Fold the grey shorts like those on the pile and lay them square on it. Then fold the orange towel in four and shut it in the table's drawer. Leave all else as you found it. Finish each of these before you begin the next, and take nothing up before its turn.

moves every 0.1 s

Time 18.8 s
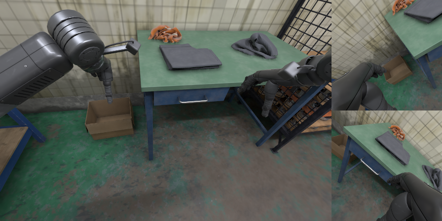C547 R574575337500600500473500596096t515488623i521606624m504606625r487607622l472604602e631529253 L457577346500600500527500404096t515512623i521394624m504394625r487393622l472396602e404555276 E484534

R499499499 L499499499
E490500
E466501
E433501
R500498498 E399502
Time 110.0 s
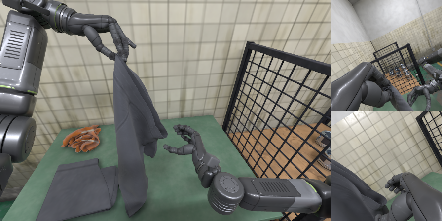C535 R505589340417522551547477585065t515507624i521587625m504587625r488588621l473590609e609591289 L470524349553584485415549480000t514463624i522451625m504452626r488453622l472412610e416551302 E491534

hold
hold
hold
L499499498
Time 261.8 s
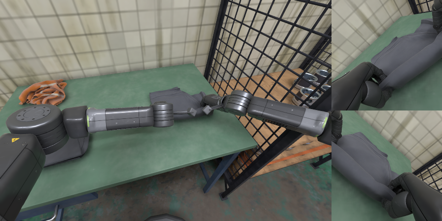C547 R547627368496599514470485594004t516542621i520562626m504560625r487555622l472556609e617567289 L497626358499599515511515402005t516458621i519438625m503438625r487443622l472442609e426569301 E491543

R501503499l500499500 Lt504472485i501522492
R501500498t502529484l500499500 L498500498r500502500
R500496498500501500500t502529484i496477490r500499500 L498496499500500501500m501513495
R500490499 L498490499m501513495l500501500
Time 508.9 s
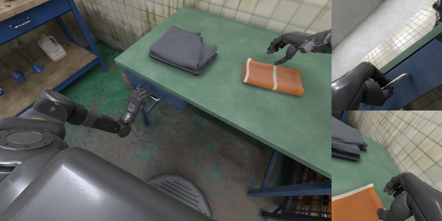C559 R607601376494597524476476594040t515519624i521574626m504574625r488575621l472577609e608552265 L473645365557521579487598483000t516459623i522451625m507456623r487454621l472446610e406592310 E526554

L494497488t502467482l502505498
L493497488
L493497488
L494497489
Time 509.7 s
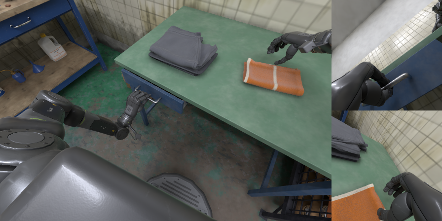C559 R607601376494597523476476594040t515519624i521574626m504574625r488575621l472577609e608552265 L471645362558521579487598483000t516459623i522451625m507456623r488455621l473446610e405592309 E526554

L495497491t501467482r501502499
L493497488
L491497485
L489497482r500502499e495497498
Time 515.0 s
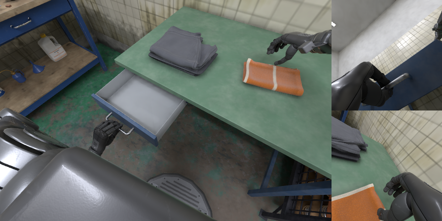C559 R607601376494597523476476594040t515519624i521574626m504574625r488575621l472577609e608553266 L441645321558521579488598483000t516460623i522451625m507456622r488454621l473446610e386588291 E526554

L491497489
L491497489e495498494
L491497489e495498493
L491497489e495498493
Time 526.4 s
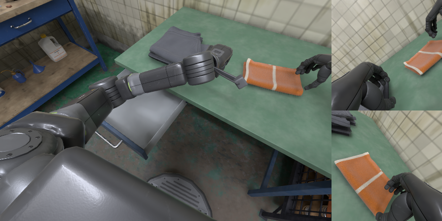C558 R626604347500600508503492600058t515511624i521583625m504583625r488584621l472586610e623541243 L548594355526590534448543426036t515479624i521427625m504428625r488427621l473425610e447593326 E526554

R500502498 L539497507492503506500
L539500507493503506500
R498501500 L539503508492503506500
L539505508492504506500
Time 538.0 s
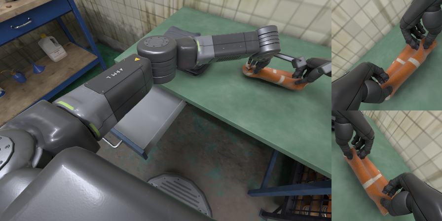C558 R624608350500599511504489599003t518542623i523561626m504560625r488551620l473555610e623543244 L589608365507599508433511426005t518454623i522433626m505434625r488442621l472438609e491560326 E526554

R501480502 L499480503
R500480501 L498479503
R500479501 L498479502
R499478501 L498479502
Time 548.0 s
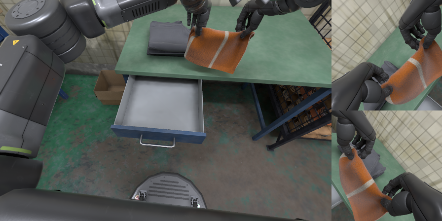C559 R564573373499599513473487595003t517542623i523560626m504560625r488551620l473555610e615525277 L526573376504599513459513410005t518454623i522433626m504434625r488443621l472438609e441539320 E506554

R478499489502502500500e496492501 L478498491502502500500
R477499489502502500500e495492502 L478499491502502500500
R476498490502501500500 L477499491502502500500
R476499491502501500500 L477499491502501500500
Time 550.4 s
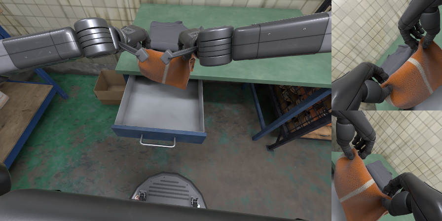C559 R515584359501594535475467591003t517543623i523561626m504560625r488551620l473555610e593524296 L477584363506594534457533416005t518453623i522433626m504434626r488443621l472438609e389550299 E506554

R498522500 L498522499501500500500
R499521499 L498521499502500500500
R499523498501500500500 L499523498
R500523499502500500500 L500522499502500500500
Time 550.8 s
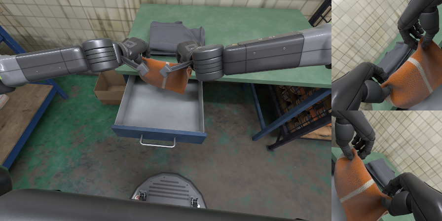C559 R514595359501593536475465590003t517543623i523561626m504560626r488551620l473555610e592530299 L476595363506593536457535417005t518453623i522433626m504434626r488443621l472438609e388555298 E506554

R500523501502500500500e495517506 L500522501
R501522503502500500500e496516505 L500522503502500500500
R501520506503500500500i497477490e495515505 L501521506503500500500
R502519509 L501519509503500499500
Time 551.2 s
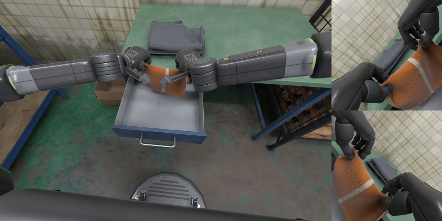C559 R514604361502592539475462589002t520543623i528560626m504560626r488551620l473555610e590537300 L476604365506592539457537418005t518453622i522433626m504434626r488443621l472438609e388560298 E506554

R502518511502500500500t503533481 L502518511503500499500
R502516512502500499500i490480492m500488495 L502516512e507507504
R502513511502500499500i489481492r500499500 L503512511502500500500
R502508508502500500500i490480491l500499500 L502507508
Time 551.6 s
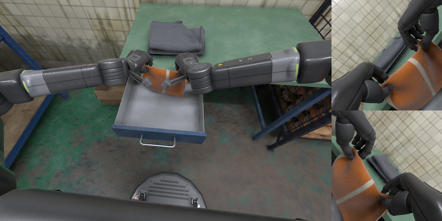C559 R514610366502591541475461588000t518544623i525560626m503558625r488549620l473555610e589542302 L477610369507591541457540419005t518453622i522432626m504434626r488443621l472438609e391564299 E506554

R502504503t502533481i494477490 L501503503
Rr500499500
hold
L501499499
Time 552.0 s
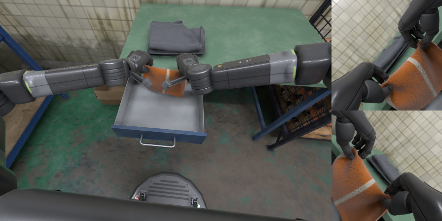C559 R515611367502591542475460588000t517544623i517562626m502558625r488548620l473555610e589544302 L477611371507591541457540419005t518453622i522432626m504434626r488443621l472438609e391565299 E506554

Rr500501501
hold
Rr500502501
hold
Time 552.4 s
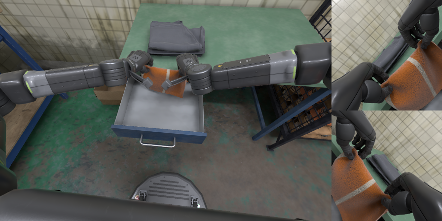C559 R515611367502591542475460588000t517544623i517562626m502558625r488549621l473555610e589544302 L477611371507591541457540419005t518453622i522432626m504434626r488443621l472438609e391565299 E506554

hold
hold
hold
R502498500r500499499 L501498499
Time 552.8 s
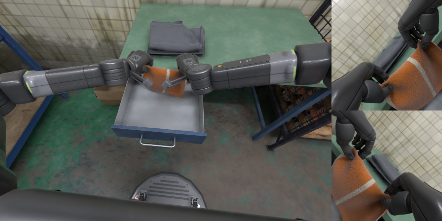C559 R515611367502591542475460588000t517544623i517562626m502558625r488550621l473555610e589544302 L477611371507591541457540419005t518453622i522432626m504434626r488443621l472438609e391565299 E506554

L502498499
hold
Rr500499500
L500499499
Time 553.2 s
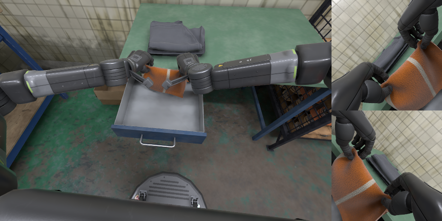C559 R515611367502591542475460588000t517544623i517562626m502558625r488549620l473555610e589544302 L477611371507591541457540419005t518453622i522432626m504434626r488443621l472438609e392565299 E506554

hold
Rr500501500
R500500498 L500500499
R500503498 L500503498
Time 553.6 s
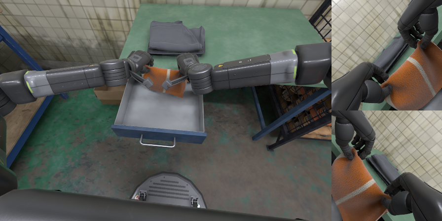C559 R515611367502591542475460588000t517544623i517562626m502558625r488550620l473555610e589544302 L477611371507591541457540419005t518453622i522432626m504434626r488443621l472438609e392565299 E506554

R500506496r500499500 L500506497
R500509494r500498499 L500508495501500500500
R500509491 L500509492
R500508489499501501500r500501500e500503500 L499508489500500501500
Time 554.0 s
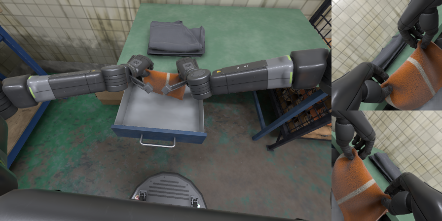C559 R515615364502591542475460588000t517544623i517562626m502558625r488549620l473555610e589547302 L477616368507591541457540419005t518453622i522432626m504434626r488443621l472438609e391567298 E506554

R499506487498500501500r500501500 L499506487499500501500
R499504486498500500500r501500500 L499504486498500500500
R499503485498500500500r500499500 L499504485498500500500
R499503485498500500500 L499502486
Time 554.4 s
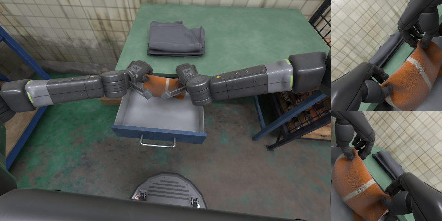C559 R514618359502592539475462589000t517544623i517561626m502557625r488549620l473555610e589547302 L476618363507592539457538418005t518453622i522432626m504434626r488443621l472438609e390569297 E506554

R499503486 L499502486499500501500
R499503486498500500500 L499503486498500500500
R499504486r500501500 L499505485497500500500
R500505486497501501500e500501500 L499506486497500500500
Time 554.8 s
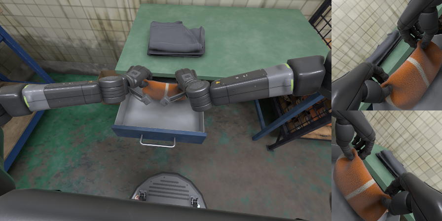C559 R513620354502593537475464590000t517544623i517561626m502557625r488549620l473555610e590549302 L476620358506593536457536417005t518453623i522433626m504434626r488443621l472438609e388569295 E506554

R500507487497501501500e498500501 L499506487497500501500
R499507488496500500500r500499500e498501501 L499507488497500501500
R499508488496500500500e500504500 L500508489497500501500
R500508489496500501500e499504500 L500509489497500500500
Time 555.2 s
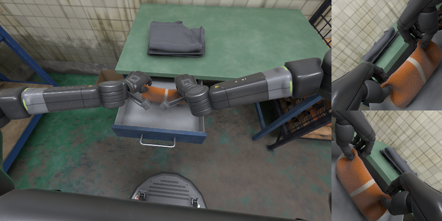C559 R513623349501595532476469592000t517544623i517561626m502557625r488549620l473555610e589550302 L475624353505594532457531416005t518453623i522433626m504434625r488443620l472438609e387570294 E506554

R500509489497500501500r500501500e500505500 L500509489497500500500
R500510490497500500500 L499509489497500501500
R499510490497500500500 L499509490497500501500e500499500
R500510490497500500500r500499500 L500510491497500500500
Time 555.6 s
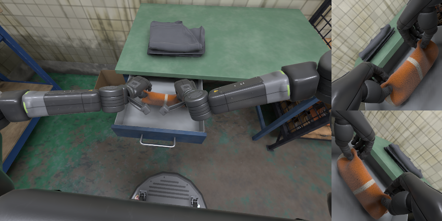C559 R513627345501596528476473593000t517544623i517561626m502557625r488549620l473555610e589552302 L475627349505596529456528414005t518453623i522433626m504434625r488443620l472438609e387571293 E506554

R500509491497500501500 L500509492497500500500
R500506493 L500507493
R500503496r500501500 L500503496
Rr500502501 L500501498499500500500
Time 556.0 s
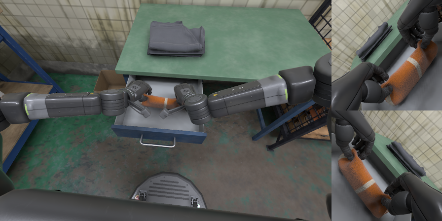C559 R512631343500597526476475594000t517544623i517561626m502557625r488549620l473555610e589554302 L475631347505596526456526414005t518453623i522433626m504434625r488443620l472438609e387572293 E506554

Rr500501501
Rr500499500
Rr500499500
Rr500501500
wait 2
Rr500499500
Rr500498499
R501500498499500500500 L501500498
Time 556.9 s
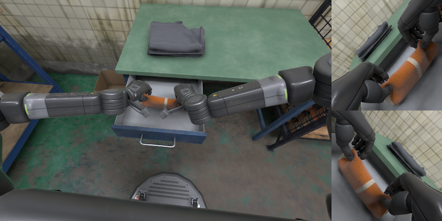C559 R512631343500597526476475594000t517544623i517561626m502557625r488549620l473555610e589554302 L475631347505597525456525414005t518453623i522433626m504434625r488443620l472438609e387572293 E506554

R501501497r500501500 L500501496499499501500
R500502496498500500500r500501500 L500502495498500501500
R500503495498500500500 L500502495498500500500
R500504495498500500500r500498500 L500503496498500500500
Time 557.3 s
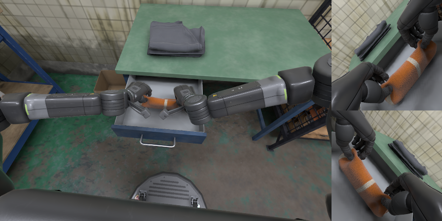C559 R512632342500597524476477594000t517544623i517561626m502557625r488550620l473555610e589554302 L475632346504597524456523413005t518453623i522433626m504434625r488443620l472438609e387572293 E506554

R501504495498500500500r500499500 L501503495498500500500
R501503496498500501500 L501503495498500500500
R501503496498500501500r500502501 L500503495498500500500
R500503495498500500500 L500503496498500501500
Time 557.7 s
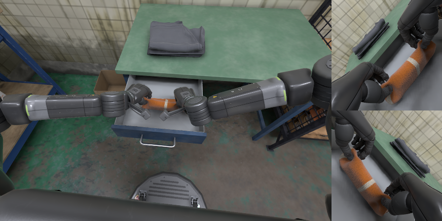C559 R512634340500598521476480595000t517544623i517561626m502557625r488549620l473555610e589555302 L475634344505598521457521412005t518453623i522433626m504434625r488443620l472438609e387572292 E506554

R500503495498500500500 L500503496498500501500
R500504496497500500500 L500503496498500500500
R500504496 L500504495497500500500
R500503496498500500500e498499501 L500504495
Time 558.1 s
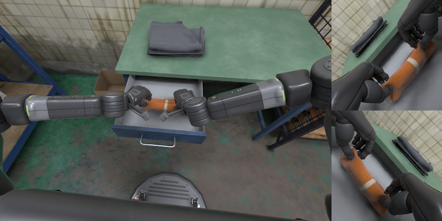C559 R512636338500598518475483595000t517544623i517561626m502557625r488550621l473555610e589556302 L474636342504598518456518412005t518453623i522433626m504434625r488443620l472438609e387573292 E506554

R500503495498501501500e498499501 L501503496498499501500
R500504495497501501500 L500503496498499501500
R501505495497500500500 L500503496497500500500
R501504496498500500500 L500504495497500500500
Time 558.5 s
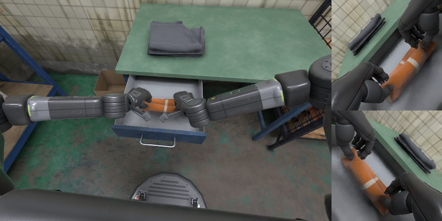C559 R512638337499599514476486596000t517544623i517561626m502557625r488550621l473555610e588556302 L474637341504599514457515411005t518454623i522433626m504434625r488443620l472438609e387573293 E506554

R500504496498500500500 L500504496497500500500
R500504496497500501500 L500504496
R500504496 L500504496498500501500
R501503497498500500500 L500504496498500501500
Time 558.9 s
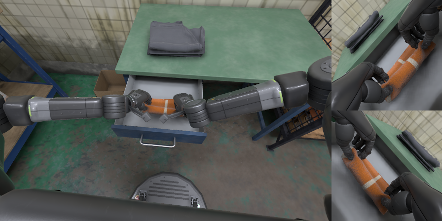C559 R512640335499599511476489596000t517544623i517561626m502557625r488550621l473555610e589557302 L474640339503599511457512411005t518454623i522433626m504434625r488443620l472438609e388574293 E506554

R501504497498500500500 L500504496498500500500
R500504497498500500500 L500504496498500500500
R500504496498500500500 L500504496498500500500
R500504496498500500500 L500504497498500501500
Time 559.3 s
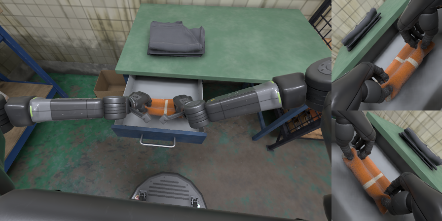C559 R512642334499600508476492597000t517544623i517561626m502557624r488550621l473555610e588558302 L474642338503600509457509410005t518454623i522433626m504434625r488443620l472438609e388574293 E506554

R501504496 L500504496
R500505496498500501500 L500504496498500500500
R500504496 L500504496498500500500
R501504496498500500500 L500504497
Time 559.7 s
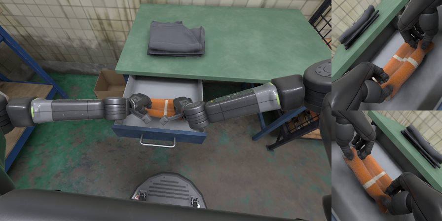C559 R511644333498600506476494597000t517544623i517561626m502557624r488550621l473555610e588560302 L474644337503600506457507410005t518454623i522433626m504434625r488444620l472438609e388575292 E506554

R501504496 L501504497499500500500
R501505497498500500500 L500505497498500500500
R500505497 L500505497e502498503
R500505497498501501500 L500505497498500501500e502498503
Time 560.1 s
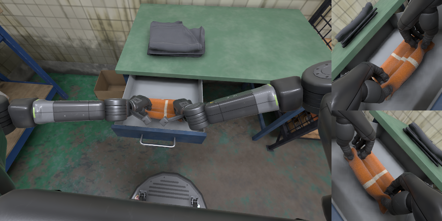C559 R511646332498600504475496597000t517544623i517561626m502557624r488550621l473555610e588561302 L474646336503600504457505410005t518454623i522433626m504434625r488444620l472438609e388575293 E506554

R500505497 L500505498498500501500
R501505497498500500500 L500505497
R501505497498500500500e497499502 L500504498498500500500
R500498500500500500500e500500500 L500498500500500500500
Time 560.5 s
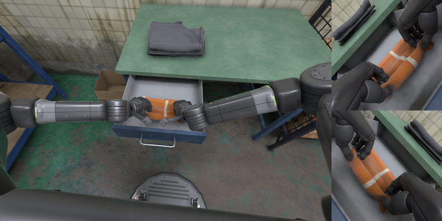C559 R511647331498600502476497597000t517544623i517561626m502556624r488550621l473555610e588561302 L474648335503600502456503410005t518454623i522433626m504434625r488444620l472438609e389575293 E506554

R500497500e501501499
hold
hold
hold
hold
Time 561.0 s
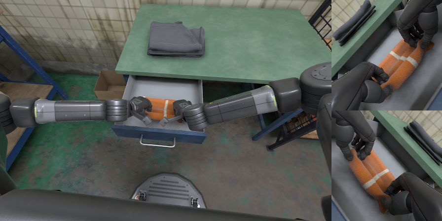C559 R511647331498600503476497597000t517544623i517561626m502556624r488550621l473555610e588562302 L474647335503600502456503410005t518454623i522433626m504434625r488444620l472438609e389575293 E506554

R501500499498500500500 L500499499499500500500
R501499498497500500500 L500499498497500501500
R500499497496500501500 L500498497496499501500
R500499496494500501500 L500498497495500501500
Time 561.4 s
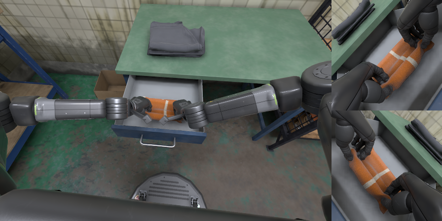C559 R511647331497600499476501597000t517544623i517561626m502556624r488550621l473555610e588561302 L474647334502600498457499410005t518454623i522433626m504434625r488444620l472438609e389575294 E506554

R501499496494500501500 L500498497494500500500
R501499497494500501500 L500498497494500500500
R501499497494500501500 L500497497494500501500
R500499497493500501500 L500498496494500501500
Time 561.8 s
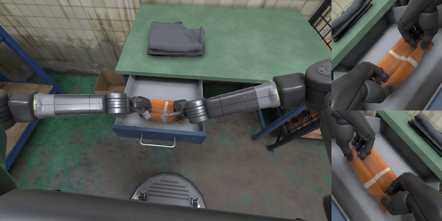C559 R511647329496599490476508597000t517544623i517561626m502556624r488550621l473555610e589559302 L474647333501600490457492410005t518454623i522433626m504435625r488444620l472438609e389573295 E506554

R500499496494500500500 L500498497494500501500
R500499496494500500500 L500498497494500501500
R501499497495500500500 L500498497495500501500
R501499498496500501500 L500499498496500501500
